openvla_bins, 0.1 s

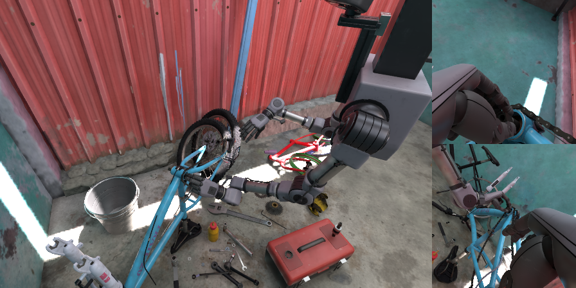R 188 -31 1275, -44 78 45, -60 13 -79, 96, tips 15 -12 123, 26 105 124, 5 106 125, -16 106 122, -40 102 103. L -119 147 1065, -89 -30 34, 27 25 93, 8, tips 15 -36 124, 21 -58 125, 5 -59 125, -11 -40 59, -27 -38 54. Base. Camera 1335, 1 -77 -64

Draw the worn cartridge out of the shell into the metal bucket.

128 128 128 128 128 128 255 128 128 128 128 128 128 128 128 128 128 128 128 128 128 128 129 128 127 116 124 133 0 128 128 128 128 128 128 128 129 127 128 128 128 128 128 127 128 128 128
